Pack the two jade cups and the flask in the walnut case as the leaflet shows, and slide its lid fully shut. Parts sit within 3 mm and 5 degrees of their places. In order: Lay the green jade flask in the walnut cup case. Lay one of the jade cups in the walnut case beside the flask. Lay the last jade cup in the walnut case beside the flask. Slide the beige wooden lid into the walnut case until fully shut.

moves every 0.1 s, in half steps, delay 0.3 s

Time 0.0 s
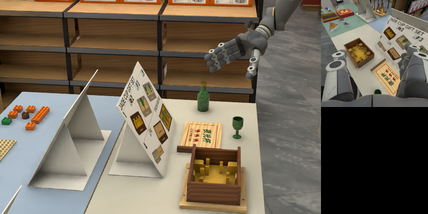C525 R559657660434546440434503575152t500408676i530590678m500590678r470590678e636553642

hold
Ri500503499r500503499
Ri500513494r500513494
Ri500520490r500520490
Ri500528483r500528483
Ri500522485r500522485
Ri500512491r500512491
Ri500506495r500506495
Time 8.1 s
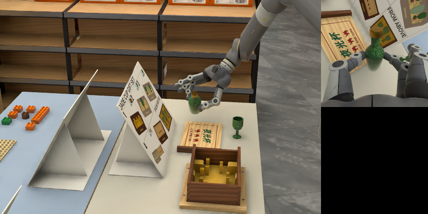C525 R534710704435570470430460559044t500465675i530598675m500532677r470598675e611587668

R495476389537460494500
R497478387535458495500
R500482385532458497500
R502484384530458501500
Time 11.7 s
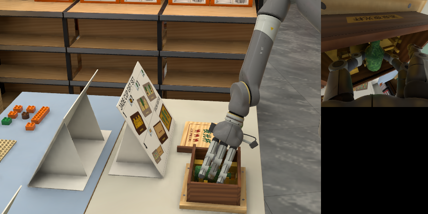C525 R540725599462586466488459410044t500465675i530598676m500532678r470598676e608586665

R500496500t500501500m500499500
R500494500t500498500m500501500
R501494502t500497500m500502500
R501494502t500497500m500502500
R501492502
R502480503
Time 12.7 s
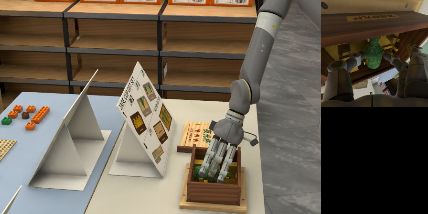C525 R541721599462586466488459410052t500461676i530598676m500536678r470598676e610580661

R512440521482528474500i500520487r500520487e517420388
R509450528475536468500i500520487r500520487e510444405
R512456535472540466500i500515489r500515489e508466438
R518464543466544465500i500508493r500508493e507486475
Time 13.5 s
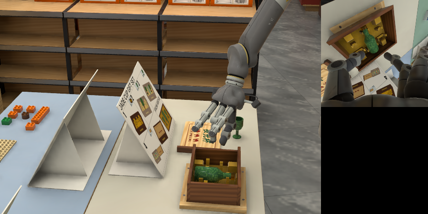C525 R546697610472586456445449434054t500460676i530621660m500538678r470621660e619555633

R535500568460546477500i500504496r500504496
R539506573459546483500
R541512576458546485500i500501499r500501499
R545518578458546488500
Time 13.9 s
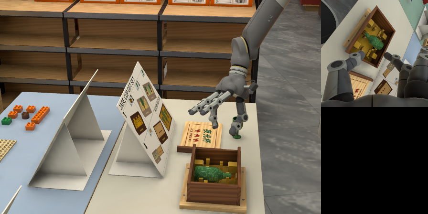C525 R552693623472577442417450474054t500460676i530623659m500538678r470623658e621557640

R546522580460546491500
R549524581461548496500
R549528581460546499500
R552532581462546502500
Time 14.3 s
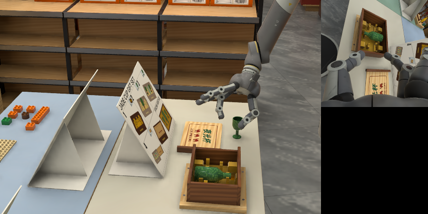C525 R561695639457561433411459520054t500460676i530625657m500538678r470625656e626566656

R554536581463546504500
R556538580465544505500
R556540580467544506500
R555544579470544509500e569580550
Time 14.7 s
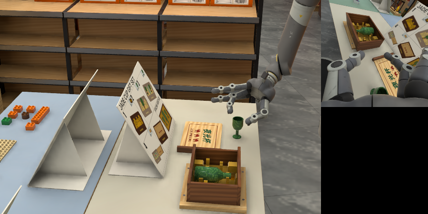C525 R572701657434541437425473561054t500460676i530625657m500538678r470625657e637579674

R553544573472542509500
R543538558479534508500
R530528540485524506500
R514518520492514503500
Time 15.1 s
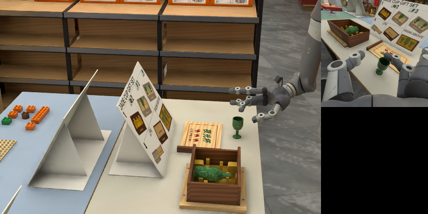C525 R584709676414523455452490587054t500460676i530625657m500538678r470625657e653597687

R503508508497506500500
hold
R499500498500500500500
hold
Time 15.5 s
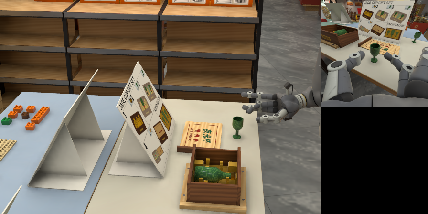C525 R591716686406514470470499595054t500460676i530625657m500538678r470625657e663609692

hold
R487506495t500501500m500499500
R470514489t500503500i500499501m500496500r500499501
R454524483t500500501i500499500m500499500r500499500
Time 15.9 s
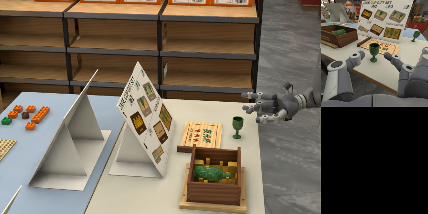C525 R591716686405514471470500595054t500460676i530625657m500538678r470625657e663609692

R446528482t500501500i500499500
R453524484i500501499r500501499
R465518488
R479510495i500501500r500501500
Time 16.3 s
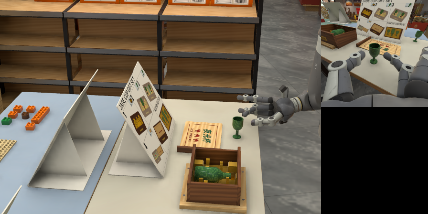C525 R585719684406514470470500595051t500462676i530624657m500536678r470624657e659612693

R489506498t500499500
R496502498
hold
hold
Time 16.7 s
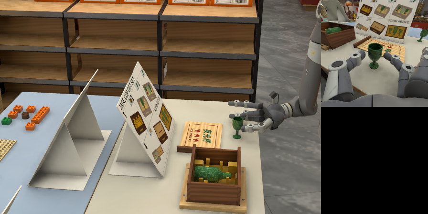C525 R576723681406514470470500595051t500462676i530625656m500536678r470626656e654616694

hold
Rt500504500m500496500
Rt500512500m500488500
hold
Rt500502500m500497500
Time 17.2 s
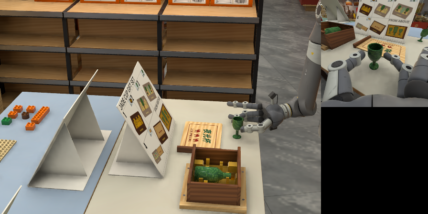C525 R576724681405514470470500595052t500461676i530625657m500536678r470625657e654616694

Rt500503499i500498502m500494498r500498502
Rt500507497i500494505m500486495r500494505
R500498500t500510496i500491508m500484494r500491508
R500484500t500510497i500492507m500485495r500492507
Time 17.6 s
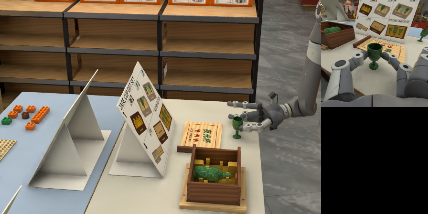C525 R576724681405514470470500595037t500469676i530625657m500530679r470625657e654616694

R499466498499500496500t500512497i500492506m500483495r500492506
R493452490501496480500i500492506r500492506e481412472
R487446482500490466500i500494504r500494504e471380455
R479446470500490458500e468374440
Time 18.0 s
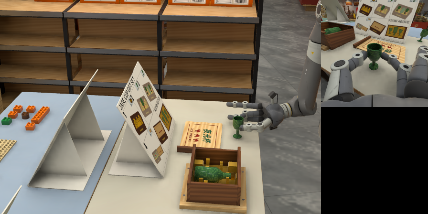C525 R576722681405514471470500595035t500469675i530617663m500527677r470617663e654615693

R473450458501490456500e455376424
R468454444500492454500
R462458431501494453500
R459464424502494454500
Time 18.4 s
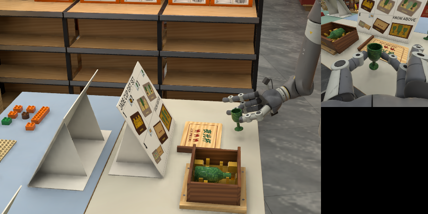C525 R573712677413535466467508594035t500470675i530606671m500528677r470606671e648591684

R459472421501496456500
R461478420502498457500
R461482420503500462500
R463488419502502464500
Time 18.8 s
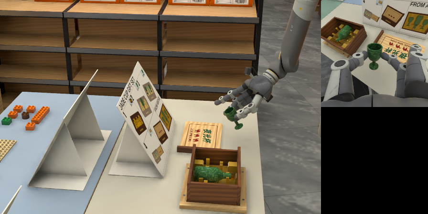C525 R566703663432563462467520592035t500470675i530604673m500528677r470604673e632567661

R464492420503502466500
R465494422504502468500
R466496424505504469500
R467500421504504471500
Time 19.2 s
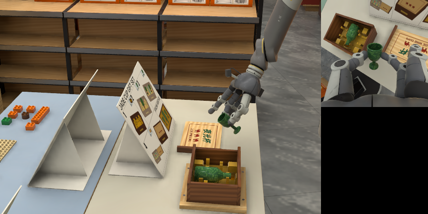C525 R558700645453580463475528593035t500470675i530604673m500528677r470604673e622556639

R467504421503506469500
R467506418504506468500
R465508415505506469500
R467510411507508468500
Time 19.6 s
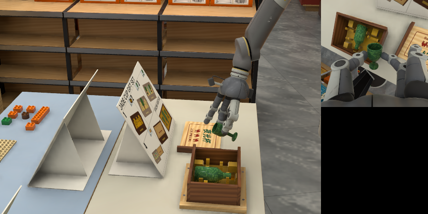C525 R551699627473590466484530594035t500470675i530604673m500528677r470604673e614554623

R464514406508510465500
R463518401508512465500
R465522400509512464500
R470522411509510467500
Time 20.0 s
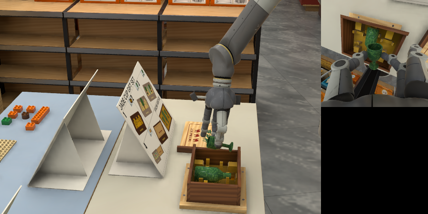C525 R543701609494595471496529596035t500470675i530604673m500528677r470604673e604557607

R477520436507508475500
R485516461504506485500
R495508482501504492500
hold
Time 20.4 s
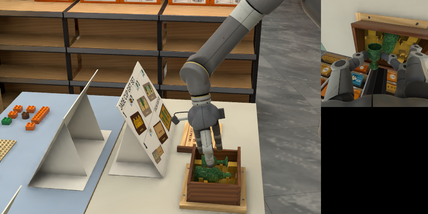C525 R536706587518595477512521597035t500470675i530604673m500528677r470604673e590568591

R500500500
hold
hold
Ri500503498r500503498
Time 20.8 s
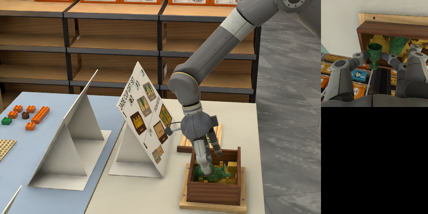C525 R534708582526594478517518597035t500470675i530604673m500528677r470604673e586573587

hold
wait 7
R503510500
R506520501
R506530501
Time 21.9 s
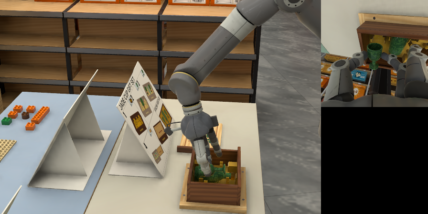C525 R534708582525594478517518597035t500470675i530604673m500528677r470604673e586573587

R503536500
R501532502
R500524500
R500516500
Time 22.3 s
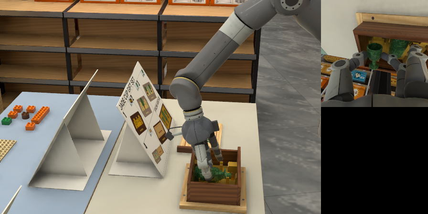C525 R535715582525594478517518597035t500470675i530604673m500528677r470604673e583576587

R502512499i500503498
Ri500503498
Ri500503498
Ri500503498
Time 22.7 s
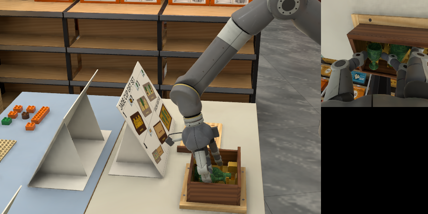C525 R535718583525595479517517597035t500470675i530608670m500528677r470604673e582578586

Ri500503498
Rt500508498m500487496r500502499
Rt500503499i500499500m500495499r500501499
R500498500t500499500i500499501m500501500r500501500
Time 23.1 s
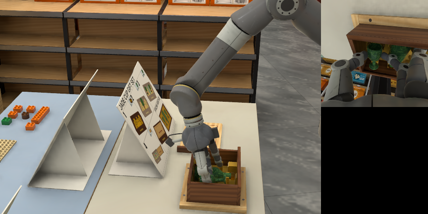C525 R535718582525594478517518597035t500470675i530612668m500528678r470604673e582578587

R500496500t500497500m500502500
R500490500i500499501r500499501
R500478500t500498500i500499501r500499501
R501464504t500498500i500501499r500502498
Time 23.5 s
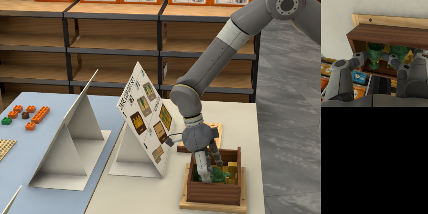C525 R535718582525594478517518597037t500470675i530611668m500531678r470605672e581578587

R500452514497506507500i500506496r500509494
R498448528494514516500i500510492r500515489
R496456561492522527500i500510492r500513491
R491468592491524533500t500499500i500506495m500501500r500514489
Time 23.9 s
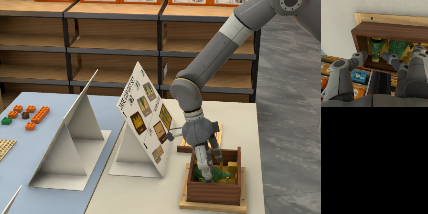C525 R535712583524594478517519597040t500468675i530610669m500531678r470602674e584575587

R485478611492522535500i500505496r500512490
R482484617497520534500i500505496r500509493
R482490617498518533500i500505496
R482494617500514532500i500505495r500505496
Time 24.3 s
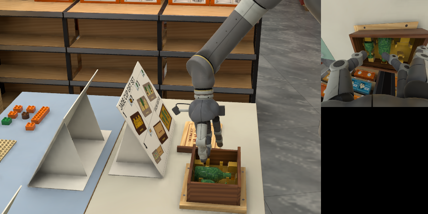C525 R533703598499595470527529592041t500467675i530616665m500531678r470617664e594564597

R480498619502512530500i500505496e518502571
R480500619502512530500
R481502616503510529500
R481502616505508528500i500504496r500502498
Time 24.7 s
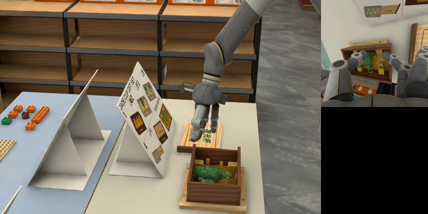C525 R528701628470591472530537588042t500467675i530620661m500532678r470624658e601560618

R480506614508506529500
R479508613508506529500
R480508614509506530500i500504496
R480510614512504531500
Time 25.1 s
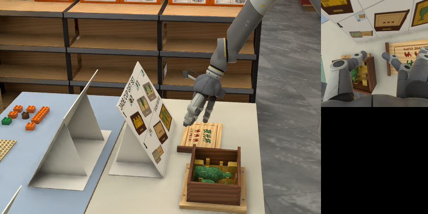C525 R524702651452584477527540588042t500466675i530622659m500532678r470623659e604563631

R477512614512504531500
R477512614512504531500
R477514614515502531500
R478516615518502533500
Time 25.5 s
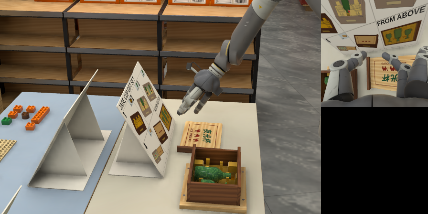C525 R519704677434574485521538590042t500466675i530621660m500532678r470623659e608570649

R478520615520502535500
R477522614521500534500
R476524612522500536500
R477526611525500539500
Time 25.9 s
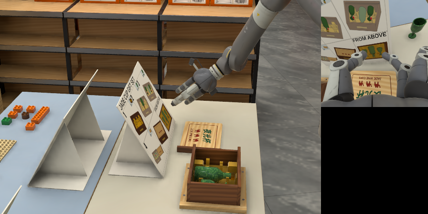C525 R513707706417555494513530595042t500466675i530621660m500532678r470623659e612588670

R477526604527500539500
R478526591528500537500
R482524569523502530500
R487518544518502522500
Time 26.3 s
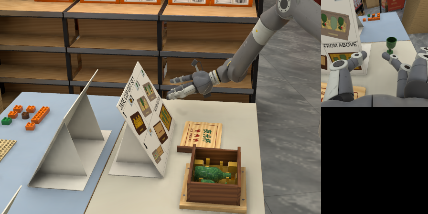C525 R509711728406535501507516599042t500466675i530621660m500532678r470623659e615606681

R492510523510502515500
R495506506
R497502500
R497500500501500502500
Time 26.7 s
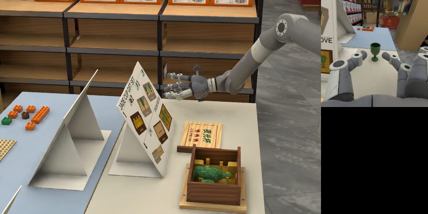C525 R506715742401516504505501600042t500466675i530621660m500532678r470623659e617630687

hold
hold
R484506499t500496500m500504500
R468516500t500495500m500505500
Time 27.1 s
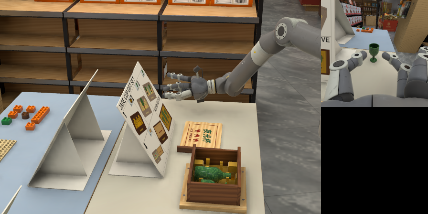C525 R505716742401514505505500600042t500466675i530621660m500532678r470623659e617634687

R451526500
R444528500
R450524501
R464518501
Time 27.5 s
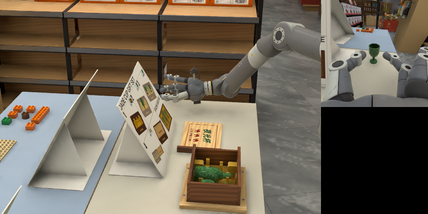C525 R500718742401514504505500600049t500463675i530621660m500535678r470623659e615637686

R478512500
R488506501
hold
hold
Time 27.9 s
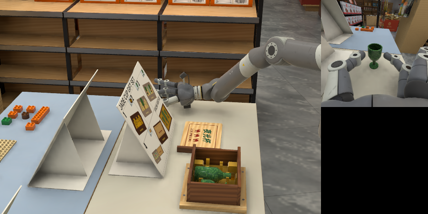C525 R490723743401514504504500600051t500462675i530621660m500537678r470623659e608651681

R500500500
hold
Rt500503500i500503497m500496500r500502498
Rt500511500m500488500
hold
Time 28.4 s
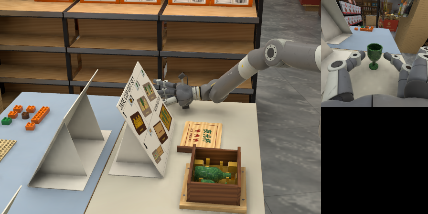C525 R490723743401514505505500600051t500462675i530621660m500537678r470623659e608651681

Rt500500501m500499500
Rt500501499i500503497m500495498r500501499
Rt500506498i500499500m500488496r500498502
R500498500t500511497i500495504m500483495r500494505
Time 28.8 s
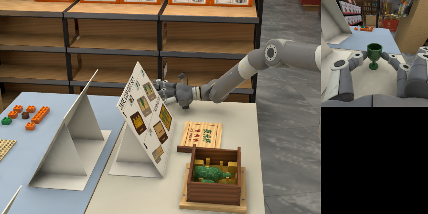C525 R490723743401514505505500600037t500469676i530621661m500529679r470622659e608651681

R500484500i500494505r500492506
R502468499499500496500t500512497i500495504m500484495r500492506
R510454493499498484500i500496503r500494504
R519448485498496470500r500498501
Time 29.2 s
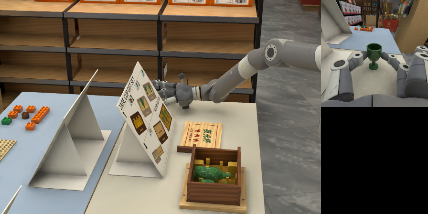C525 R490723743401514505505500600035t500468675i530614666m500527677r470617663e608651681

R528446473498494462500i500497502e521362502
R537450459497494461500e532366497
R547452448497494461500e529366482
R549454434497494458500r500504497e523368467
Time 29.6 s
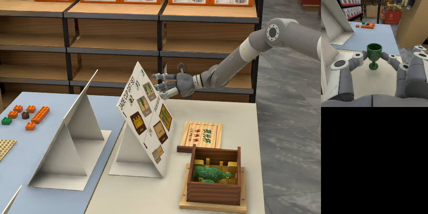C525 R492713740404529503503501600035t500469675i530610669m500527677r470605672e608632682

R551458423499496457500e504372446
R551464413499496457500i500499501e480378419
R550470407499496457500
R547476404499498457500
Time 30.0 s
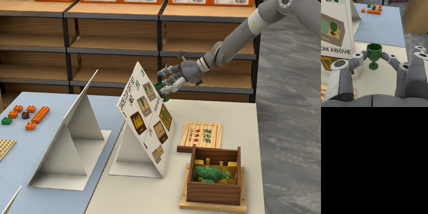C525 R503704727417556500501502600035t500469675i530608670m500527677r470603674e615603679

R545480403500498458500
R543484401500500461500
R541490398501500463500
R538494398503500462500e468458395
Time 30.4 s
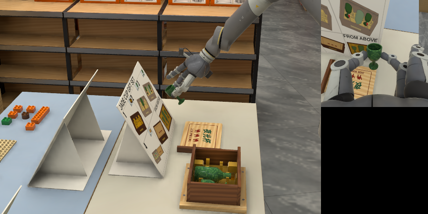C525 R514698706438578499501502600035t500469675i530606672m500527677r470602674e610579660

R534496396503502462500e479466407
R532500395504502463500e487474419
R532504395505502465500e487482426
R529506395504504468500e486488431
